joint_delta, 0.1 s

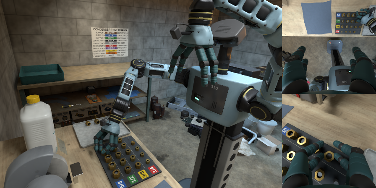R joints 100 36 -119 90 -107 31 -51, 632 -111 45, 56 32 -77, 49 -87 0, 21, tips 19 -19 131, 19 18 131, -19 20 131, -19 -20 131. L joints 156 15 -132 60 -30 111 -59, 443 158 452, 0 0 -100, 0 -100 0, 112, tips 19 66 131, 19 -66 131, -19 -66 131, -19 66 131. Torso joints 715. Base. Camera 819 489 581, -49 -78 -38, -86 52 5

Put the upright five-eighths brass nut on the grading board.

R499500500499498499501501t500500500i500500501m500493498r500507498 B500500500
